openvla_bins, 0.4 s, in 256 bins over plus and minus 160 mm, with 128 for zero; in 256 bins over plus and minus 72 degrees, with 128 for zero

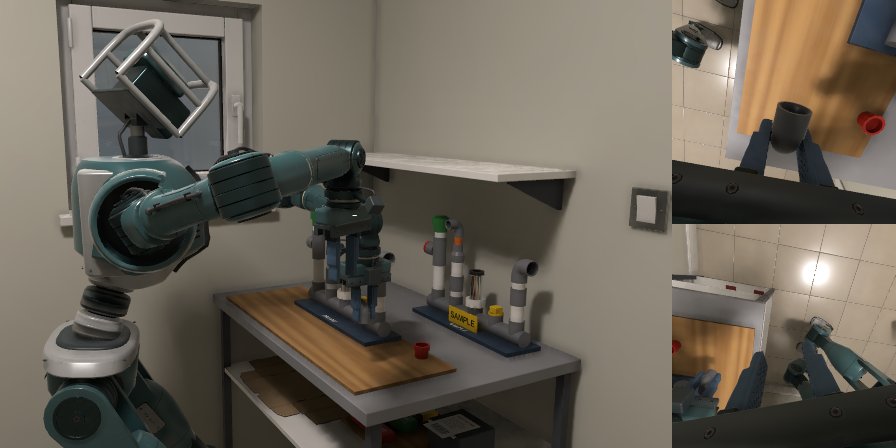R 13 87 1152, -1 99 17, -62 13 -77, 39. L 62 200 1396, 0 99 17, 87 -8 49, 27. Base. Camera 568, 1 -99 -17

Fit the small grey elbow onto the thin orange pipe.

128 128 128 128 128 128 91 117 88 186 128 95 122 0 128 128 128
